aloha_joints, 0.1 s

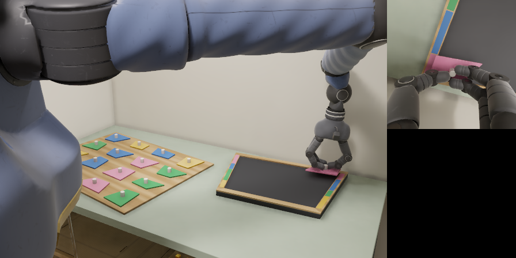R joints 100 69 -125 69 -67 15 11, 702 -818 43, 0 5 -100, 15 99 5, 2, tips 0 -14 159, 15 15 161, -15 6 158. Torso joints 758. Base. Camera -516 -470 600, 94 8 -33, 8 -100 0
[1.741, 1.197, -2.178, 1.207, -1.164, 0.257, 0.189, 0.01, 0.000, -0.014, 0.159, 0.015, 0.015, 0.161, -0.015, 0.006, 0.158, 0.758, 0.000, 0.000, 0.000]

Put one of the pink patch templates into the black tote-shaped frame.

[1.703, 1.202, -2.138, 1.205, -1.156, 0.238, 0.185, 0.00, 0.000, -0.011, 0.158, 0.015, 0.009, 0.158, -0.015, 0.006, 0.159, 0.760, 0.000, 0.000, 0.000]
